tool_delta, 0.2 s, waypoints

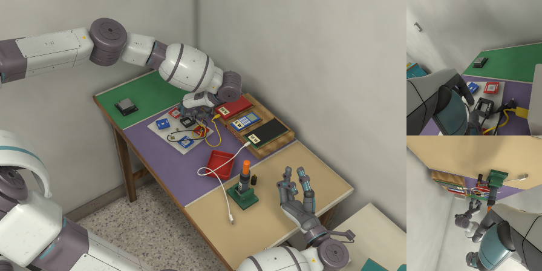R 274 981 755, -11 -69 71, -58 63 52, 12, tips 21 35 153, 23 81 155, 9 55 93. L -30 1173 1176, -8 99 11, 99 9 -9, 7, tips 25 -39 133, 26 -78 136, 8 -54 93. Base. Camera 1234, 1 74 68, 100 -1 0

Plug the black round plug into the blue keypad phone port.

R500500500499499500501t500500500i500501500m500501499 L508503514500500501498t500499499i501503498m500500499 B500500500
